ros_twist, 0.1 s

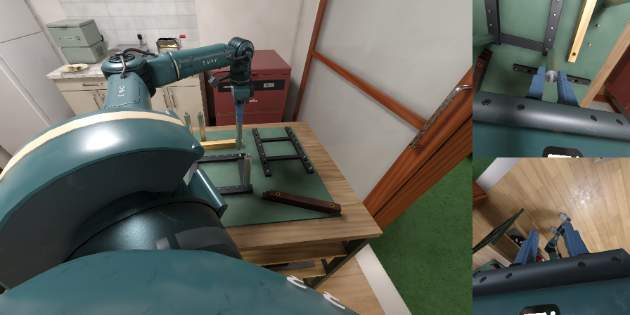R 388 -392 321, 0 1 -100, -73 -68 0, 46. L 403 561 211, 0 0 -100, 45 89 0, 22. Base. Head 57 43. Camera 74 69 559, 40 62 -68, 84 -54 0

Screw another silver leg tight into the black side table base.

right_twist: {linear: {x: 0.000, y: 0.000, z: 0.000}, angular: {x: 0.00, y: 0.00, z: 0.00}}
right_gripper: {position: 0.046}
left_twist: {linear: {x: -0.008, y: -0.016, z: -0.001}, angular: {x: 0.01, y: 0.00, z: 0.08}}
left_gripper: {position: 0.000}
cmd_vel: {linear: {x: 0.000, y: 0.000}, angular: {z: 0.00}}
head: {pan: 0.00, tilt: 0.00}
